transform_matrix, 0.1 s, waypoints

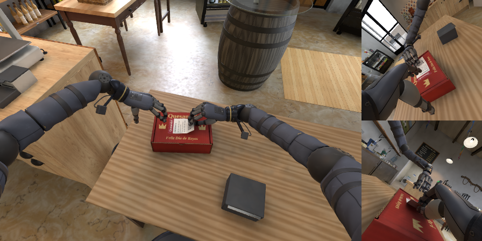R 560 -48 904, 3 74 -67, 2 67 74, 0, tips 15 41 124, 21 53 125, 4 53 126, -12 50 121, -27 49 109. L 555 120 933, -1 -18 -98, 3 98 -18, 96, tips 15 10 124, 21 -104 125, 4 -104 125, -12 -105 122, -27 -102 103. Base. Head 0 52. Camera 125 0 1480, 61 0 -79, 0 -100 0
right matrix: -0.999 0.023 0.027 0.560 0.036 0.669 0.742 -0.048 -0.001 0.743 -0.669 0.904; gripper: 0.000; thumb: 0.015 0.041 0.124; index: 0.021 0.053 0.125; middle: 0.004 0.053 0.126; ring: -0.012 0.050 0.121; little: -0.027 0.049 0.109
left matrix: -0.999 0.033 -0.010 0.555 0.035 0.984 -0.176 0.120 0.004 -0.176 -0.984 0.933; gripper: 0.096; thumb: 0.015 0.010 0.124; index: 0.021 -0.104 0.125; middle: 0.004 -0.104 0.125; ring: -0.012 -0.105 0.122; little: -0.027 -0.102 0.103
base: 0.000 0.000 0.000
head: -0.001 0.909

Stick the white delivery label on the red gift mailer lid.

right matrix: -0.999 0.023 0.027 0.560 0.036 0.670 0.742 -0.048 -0.001 0.742 -0.670 0.904; thumb: 0.014 0.046 0.123; index: 0.021 0.050 0.124; middle: 0.005 0.051 0.125; little: -0.027 0.050 0.109
left matrix: -0.999 0.036 -0.008 0.555 0.036 0.983 -0.181 0.120 0.002 -0.181 -0.983 0.933; ring: -0.013 -0.104 0.122; little: -0.028 -0.104 0.103
head: 0.002 0.908
